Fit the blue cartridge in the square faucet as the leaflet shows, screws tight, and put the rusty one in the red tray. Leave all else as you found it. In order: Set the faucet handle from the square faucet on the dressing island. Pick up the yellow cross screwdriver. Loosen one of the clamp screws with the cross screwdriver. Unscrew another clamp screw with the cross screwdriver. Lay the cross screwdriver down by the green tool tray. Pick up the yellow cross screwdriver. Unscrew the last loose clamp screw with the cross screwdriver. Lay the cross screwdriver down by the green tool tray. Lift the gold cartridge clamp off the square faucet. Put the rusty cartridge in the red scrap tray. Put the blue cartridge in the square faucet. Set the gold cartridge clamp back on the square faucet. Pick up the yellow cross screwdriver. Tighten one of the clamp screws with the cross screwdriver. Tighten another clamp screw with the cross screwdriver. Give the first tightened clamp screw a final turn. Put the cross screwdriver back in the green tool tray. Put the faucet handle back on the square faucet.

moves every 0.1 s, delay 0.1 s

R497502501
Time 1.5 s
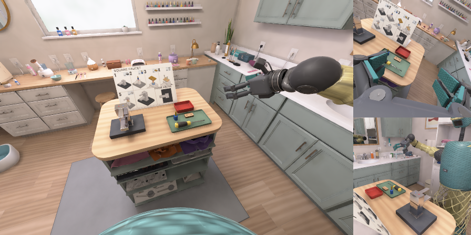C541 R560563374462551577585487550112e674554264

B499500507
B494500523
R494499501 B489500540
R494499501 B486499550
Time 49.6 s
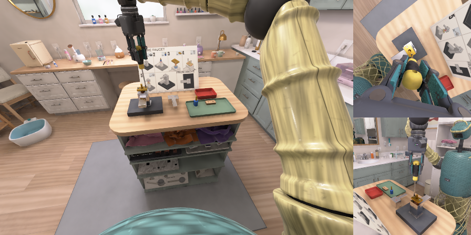C541 R454541413500600501548499588031e545504347

R500504502499445500500
R499504501499445500500
R500504502499446500500
R500504502499446500500
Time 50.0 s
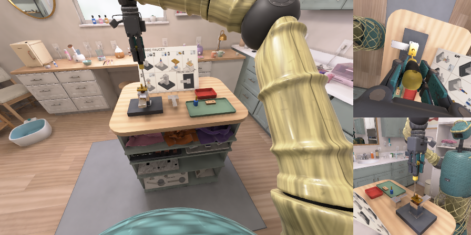C541 R454541412500600501470499596031e547510351

R500504502499446500500
R500504502500446500500
R500504502499446500500
R500504503499446500500
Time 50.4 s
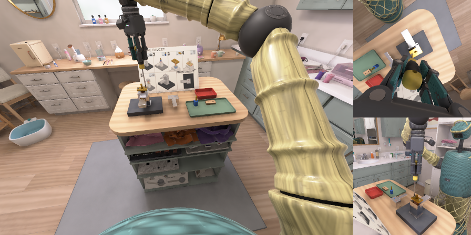C541 R455541412499600500411499546031e548516355

R499504503500454500500
R499504502500474499500
hold
hold
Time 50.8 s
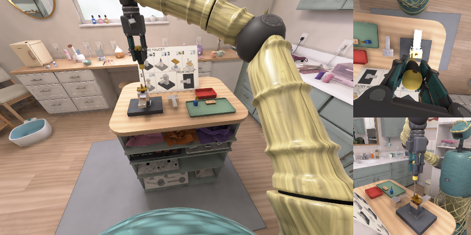C541 R455541412499600500400499506031e548519356

R498499503e525495496
R498496503500503499500e524490493
R498495502500522499500e525487491
R498498501500542500500
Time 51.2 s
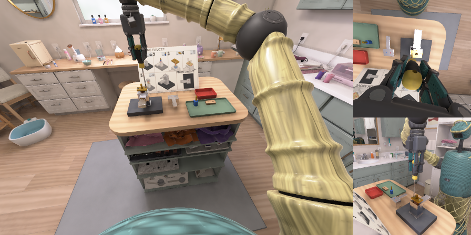C541 R455539412500600500402500519031e547515354

R498501502500551500500
R498502502500552500500
R497501502500552500500
R497500502500553500500
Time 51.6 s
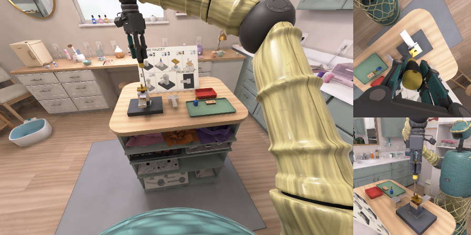C541 R454539412500600500443500582031e546510351

R498501503500553500500
R498502503500553500500
R498501503500553500500
R498501503499555500500
